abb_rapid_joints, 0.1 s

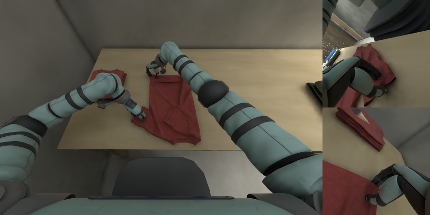R joints 80 4 -28 29 80 -71 -23, 652 52 13, 0 -1 -100, 41 91 0, 26, tips 12 17 104, 18 56 105, 4 55 105. L joints 48 51 -44 112 124 -92 -34, 377 113 13, -2 -3 -100, 47 88 -4, 25, tips 13 -18 105, 17 -55 106, 3 -56 105. Torso joints 193. Base. Head 0 50. Camera 161 0 496, 49 0 -87, 0 -100 0
T_ROB_R: MoveAbsJ [80.3,4.1,-27.8,29.3,80.1,-71.1,-23.2], vmax, fine, tool0;
T_ROB_R: g_MoveTo 26.0;
T_ROB_R: Set_thumb [11.8,17.2,104.2];
T_ROB_R: Set_index [17.5,56.2,105.2];
T_ROB_R: Set_middle [3.7,55.4,105.3];
T_ROB_L: MoveAbsJ [48.4,51.0,-44.4,111.8,123.7,-92.2,-33.5], vmax, fine, tool0;
T_ROB_L: g_MoveTo 25.1;
T_ROB_L: Set_thumb [12.8,-18.0,104.9];
T_ROB_L: Set_index [17.5,-55.3,105.7];
T_ROB_L: Set_middle [3.3,-56.0,105.1];
Set_torso [192.9];
Set_base [0.0,0.0,0.0];
Set_head [0.0,50.1];

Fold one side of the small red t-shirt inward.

T_ROB_R: MoveAbsJ [80.3,3.9,-27.6,28.6,80.2,-70.5,-24.1], vmax, fine, tool0;
T_ROB_R: g_MoveTo 20.3;
T_ROB_R: Set_thumb [12.8,17.2,104.2];
T_ROB_R: Set_index [17.5,51.2,105.2];
T_ROB_R: Set_middle [3.7,50.4,105.3];
T_ROB_L: MoveAbsJ [48.2,50.8,-44.4,111.5,123.6,-92.1,-34.0], vmax, fine, tool0;
T_ROB_L: g_MoveTo 14.4;
T_ROB_L: Set_thumb [12.8,-24.0,104.9];
T_ROB_L: Set_index [17.5,-49.3,105.7];
T_ROB_L: Set_middle [3.3,-51.0,105.1];
Set_base [0.1,0.0,0.0];
